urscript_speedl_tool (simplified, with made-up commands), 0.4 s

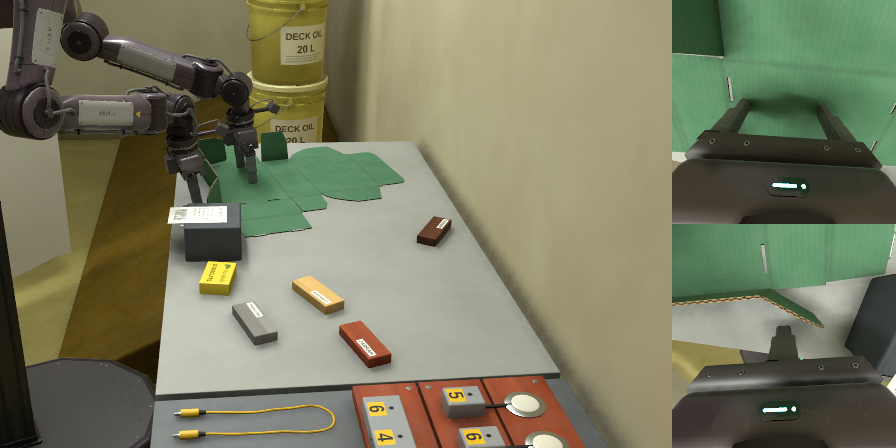R -282 739 1674, 16 98 6, 37 0 -93, 0. L -195 760 1904, 9 100 4, 36 0 -93, 100. Base. Camera 776, 1 43 90, 100 -3 0

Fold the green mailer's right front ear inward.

right: speedl(in_tool([0.014, 0.031, 0.022, 0.00, 0.00, 0.00]), a=5)
right: rq_move(255)
left: speedl(in_tool([-0.001, 0.001, 0.003, 0.00, 0.00, 0.00]), a=5)
left: rq_move(23)
set_base([0.000, 0.000, 0.000])
